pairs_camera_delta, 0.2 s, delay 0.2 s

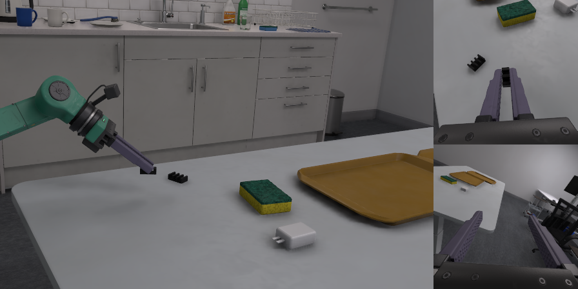R -272 93 215, 84 -4 53, 53 -2 -85, 80. L -146 43 1037, 74 60 28, 11 30 -95, 13. Camera 426, 6 -95 -30

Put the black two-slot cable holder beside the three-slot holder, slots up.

R: position x=+0 y=+0 z=+0 | L: position x=-1 y=+23 z=+55 rotation rx=+0.8 ry=-9.1 rz=-2.6 grip=-13
